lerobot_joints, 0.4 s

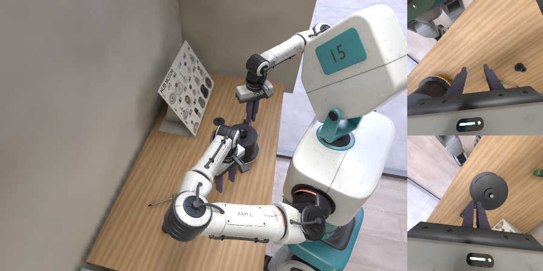R joints 118 39 -101 112 -67 89 -70, 392 -144 210, 0 -1 -100, 63 78 0, 8. L joints 125 42 -112 128 111 -76 66, 330 150 161, 0 0 -100, 22 98 0, 52. Torso joints 377. Base. Camera 54 625 1052, 40 -52 -75, -82 -57 -4
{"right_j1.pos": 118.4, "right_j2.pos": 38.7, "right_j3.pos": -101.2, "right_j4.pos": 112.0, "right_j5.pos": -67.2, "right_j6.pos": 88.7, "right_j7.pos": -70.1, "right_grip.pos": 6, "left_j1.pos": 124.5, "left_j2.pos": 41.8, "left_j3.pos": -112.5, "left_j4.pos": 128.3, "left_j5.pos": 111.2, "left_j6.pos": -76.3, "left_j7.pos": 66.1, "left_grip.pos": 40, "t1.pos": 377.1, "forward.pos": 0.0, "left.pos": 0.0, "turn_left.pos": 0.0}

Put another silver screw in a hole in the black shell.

{"right_j1.pos": 118.2, "right_j2.pos": 29.1, "right_j3.pos": -98.2, "right_j4.pos": 117.7, "right_j5.pos": -65.4, "right_j6.pos": 84.1, "right_j7.pos": -66.7, "right_grip.pos": 0, "left_j1.pos": 124.5, "left_j2.pos": 41.8, "left_j3.pos": -112.5, "left_j4.pos": 128.3, "left_j5.pos": 111.2, "left_j6.pos": -76.3, "left_j7.pos": 66.1, "left_grip.pos": 40, "t1.pos": 377.5, "forward.pos": 0.0, "left.pos": 0.0, "turn_left.pos": 0.0}
